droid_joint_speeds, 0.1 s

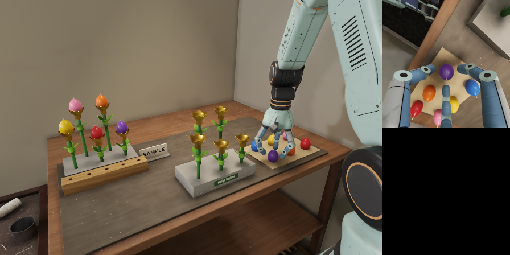R joints 48 16 121 12 37 -40, 249 -301 53, 0 0 -100, 95 -30 0, 50, tips 0 -33 147, 29 17 146, -29 17 147. Torso joints 239. Base. Camera 31 407 452, 57 -71 -41, -79 -62 -2

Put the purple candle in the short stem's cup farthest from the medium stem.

[-0.01, 0.08, 0.02, 0.03, -0.09, -0.02, 0.78, 0.000, 0.060, 0.000, -0.050, -0.030, 0.000, 0.060, -0.030, 0.000, 0.000, 0.000, 0.000, 0.00]
